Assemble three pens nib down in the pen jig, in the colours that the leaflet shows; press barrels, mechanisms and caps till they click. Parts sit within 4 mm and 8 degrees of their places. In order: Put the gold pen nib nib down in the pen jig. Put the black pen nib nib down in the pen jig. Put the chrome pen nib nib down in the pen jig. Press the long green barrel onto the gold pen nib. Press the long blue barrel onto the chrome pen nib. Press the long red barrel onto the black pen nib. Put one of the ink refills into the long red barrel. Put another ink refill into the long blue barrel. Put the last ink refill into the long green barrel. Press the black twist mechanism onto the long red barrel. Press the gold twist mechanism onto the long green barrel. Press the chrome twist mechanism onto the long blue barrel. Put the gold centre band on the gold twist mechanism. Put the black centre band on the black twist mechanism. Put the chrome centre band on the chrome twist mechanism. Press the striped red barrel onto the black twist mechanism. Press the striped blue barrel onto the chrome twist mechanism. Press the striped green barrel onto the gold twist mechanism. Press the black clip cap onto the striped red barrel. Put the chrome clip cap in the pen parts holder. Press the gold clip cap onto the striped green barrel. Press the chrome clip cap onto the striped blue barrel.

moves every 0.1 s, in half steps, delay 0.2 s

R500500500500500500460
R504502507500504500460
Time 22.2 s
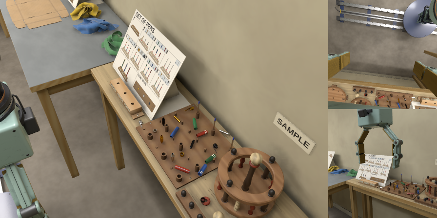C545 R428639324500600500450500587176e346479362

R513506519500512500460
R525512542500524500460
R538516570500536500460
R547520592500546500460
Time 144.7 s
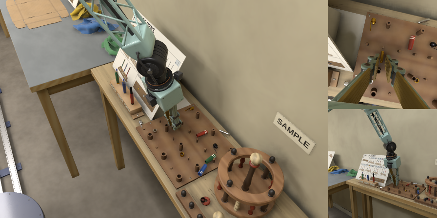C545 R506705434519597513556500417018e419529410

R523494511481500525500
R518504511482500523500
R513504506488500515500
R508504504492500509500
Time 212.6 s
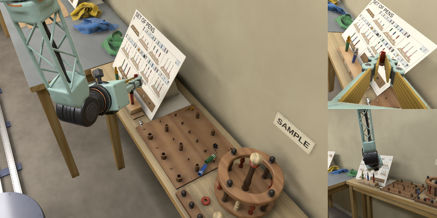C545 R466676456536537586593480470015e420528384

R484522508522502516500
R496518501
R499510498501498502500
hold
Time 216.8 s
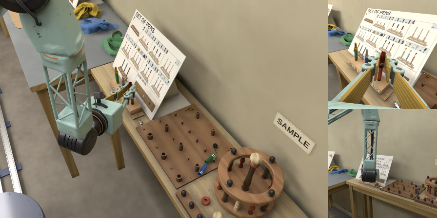C545 R462688458534525591594500465015e434548381

hold
hold
R497496492
R496490482498500501500
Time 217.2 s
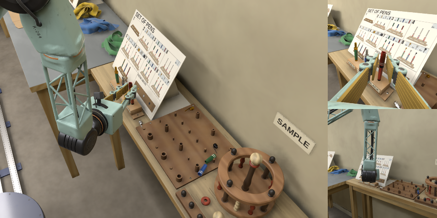C545 R462688458534525591594500465024e434548381

R503482463492502503500
R513478445484504508497
R539480428470506512500
R563486418459508516500
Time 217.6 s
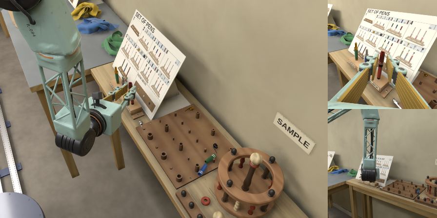C545 R462685452534529589593500464024e429541376

R582494416451508518500
R589498413449510519500
R596504415449512517500
R597508417449514517500
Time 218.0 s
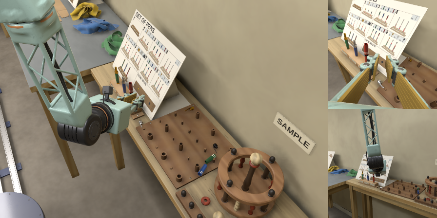C545 R475683435533554577592500460021e414522374

R592510427452514514500
R582512437457512510500
R573512446463512508500
R565512453466512507500
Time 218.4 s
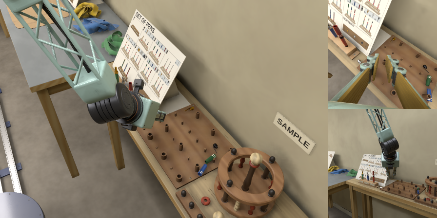C545 R494685419529579555589499455021e410517378

R558512460468510506500
R555516463470508506500
R551518464472508505500
R551520464472508505500
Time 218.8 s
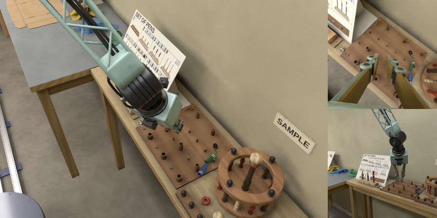C545 R507688408525590536587495451021e413520382

R551520464472508505500
R551526464472508505500
R551530464470508506500
R549534463468508506500
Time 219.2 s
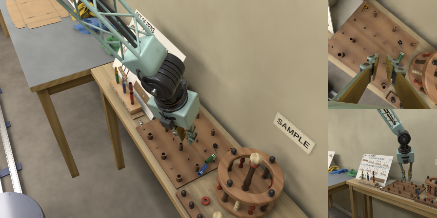C545 R517692400521596519585491448021e419527386

R549540463468508504500
R541538470472508503500
R527530480478506503500
R515520487484502501500
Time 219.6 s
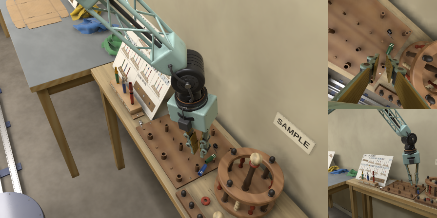C545 R527699392516599499583486446021e427538391

hold
hold
hold
hold
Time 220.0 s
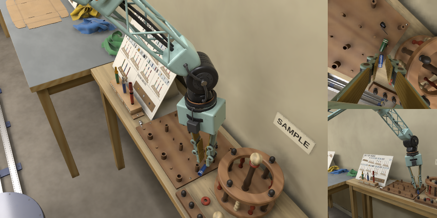C545 R530702390514599491583484446021e430541393

R502516499
R502530499
R504538499500502500500
R502532499
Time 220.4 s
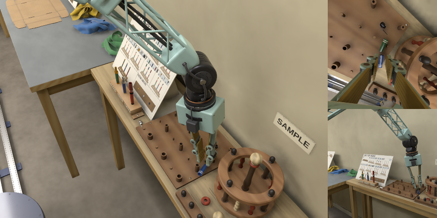C545 R530704390514598490583483446021e431543394

R502524499
R502516499
hold
hold
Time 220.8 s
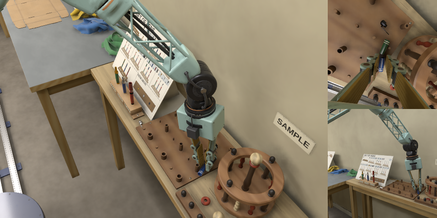C545 R531710390514599490582483446021e433547394

hold
R500500500500500500479
hold
hold
hold
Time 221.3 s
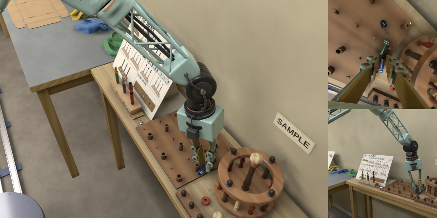C545 R531711390514598490582483446015e433547394

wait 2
R500492500
R500480500
R500460500
R497446503499494498500
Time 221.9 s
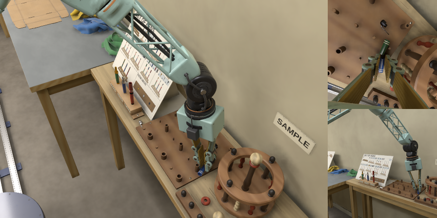C545 R531710390514598490582483446014e432545394

R484432516492468494500
R472428528484438491500
R460430539477422489500
R453440541473420490500
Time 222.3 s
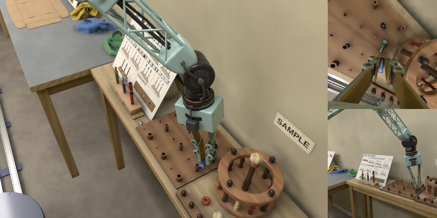C545 R529698392520598490589478460014e424533396

R453454541472426490500
R456462538472434492500
R463470533475444496500
R467478528478452497500
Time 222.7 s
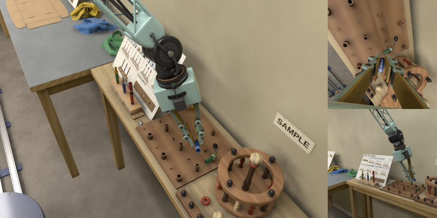C545 R519686400536592487592467520014e410518403

R470482525480458496500
R472486524480464496500
R474486523480466496500
R473488521480468496500
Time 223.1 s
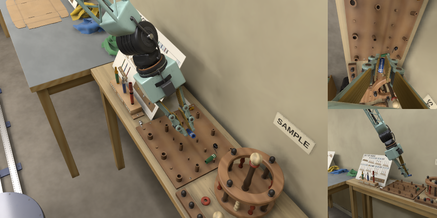C545 R513681406544588486577470556014e403512407

R473490521480468496500
R470488525477466495500
R469486527475464496500
R468488530471460495500
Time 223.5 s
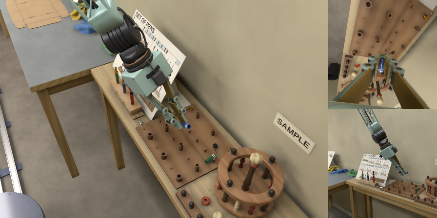C545 R507678411551585484560478577014e398508411

R458488537463452496500
R449484542453444492500
R442482549447438492500
R442486553441438492500
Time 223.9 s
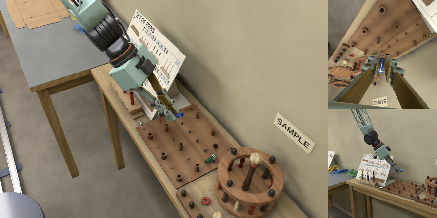C545 R499675418560578483530498595014e392505418

R441490556436438492500
R439490556432442491500
R442492555430444492500
R442494555428448492500
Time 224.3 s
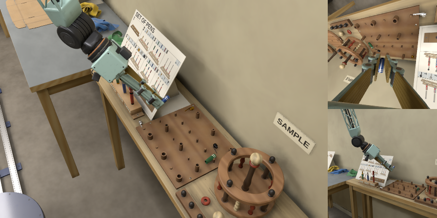C545 R486672430573566483486539591014e387505430

R442494555425452491500
R445496556423454490500
R447500556421458490500
R447502556419460491500
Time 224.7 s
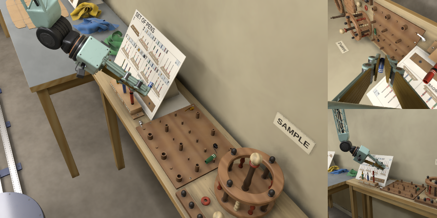C545 R474670442583553482460579547014e384510448

R449502555417464490500
R451504554416468488500
R456506557414472489500
R458508556412476489500
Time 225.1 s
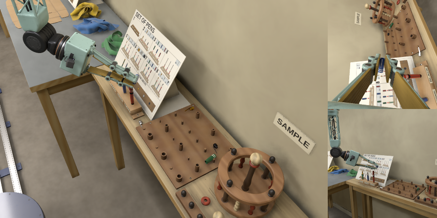C545 R462670454591538482459590483014e382522469

R459510556412480489500
R464512556411482487500
R472514556410486488500
R478518554412490489500
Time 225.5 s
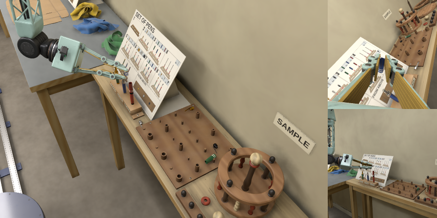C545 R453671467596521481472562427014e377538491

R486518547423492490500
R494518538438496491500
R499518522462498494500
R500518506
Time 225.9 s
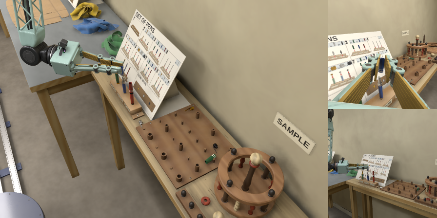C545 R449674478598504481481511402014e375556507

hold
hold
hold
R500502500
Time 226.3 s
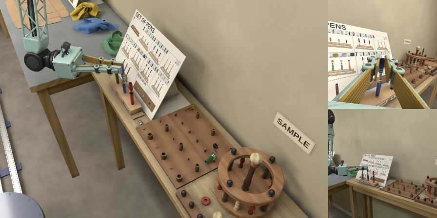C545 R449677479598499482482500402014e376560509

hold
hold
R500506500
R500512500
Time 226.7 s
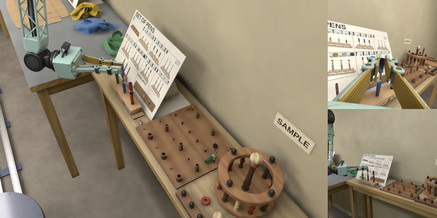C545 R449677479598500482482500402014e376560509

R500512500
R500508500
hold
hold
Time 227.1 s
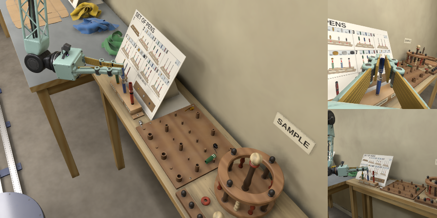C545 R449679479598500482482500402014e376563510

hold
R500508500
R500516500
R501518502
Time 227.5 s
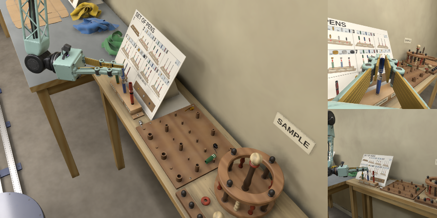C545 R449680479598500482482500402014e376563510

R501518502
R500516500
R500512500
R500510500
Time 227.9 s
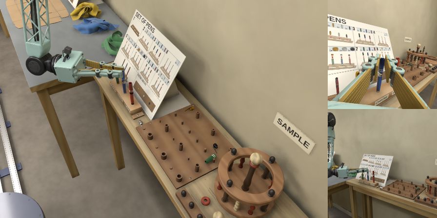C545 R449683480598500482482500402014e377568512

R500514500
hold
hold
hold
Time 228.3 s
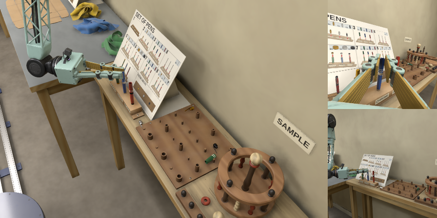C545 R449684480598498482482500402014e378569512

R502506499
R502502499
R500496500
R500492500
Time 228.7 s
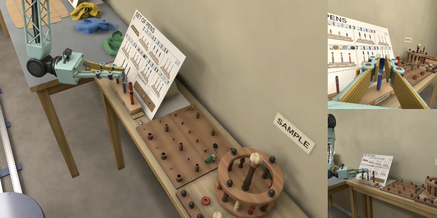C545 R450684480598499482482500402014e378568512

R500492500
hold
hold
R500502500
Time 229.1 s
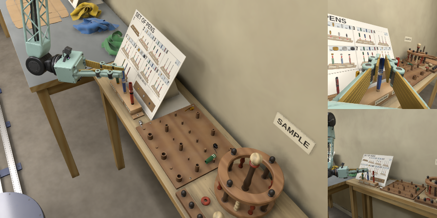C545 R449683480598500482482500402014e377566511

R500506500
R500506500
R500504500500500500510
R500502500500500500509
